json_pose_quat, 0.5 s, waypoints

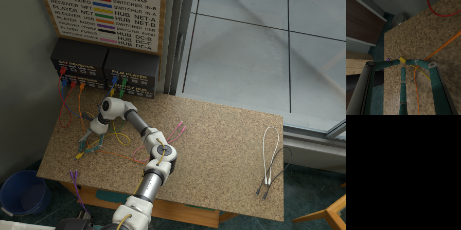R 450 78 48, -48 47 -74, 54 -51 -67, 18, tips 0 -18 199, 13 7 199, -13 7 200. Base. Camera 15 -292 1419, 45 -3 -89, 11 -99 8
{"arm": {"position": [0.450, 0.078, 0.048], "rotation": [0.331, -0.858, -0.366, 0.140], "gripper": 0.018, "thumb": [0.000, -0.018, 0.199], "index": [0.013, 0.007, 0.199], "middle": [-0.013, 0.007, 0.200]}, "base": [0.000, 0.000, 0.000]}

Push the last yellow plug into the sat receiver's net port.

{"arm": {"position": [0.437, 0.090, 0.016], "rotation": [0.332, -0.852, -0.376, 0.151], "gripper": 0.019, "index": [0.012, 0.008, 0.199], "middle": [-0.013, 0.007, 0.199]}}
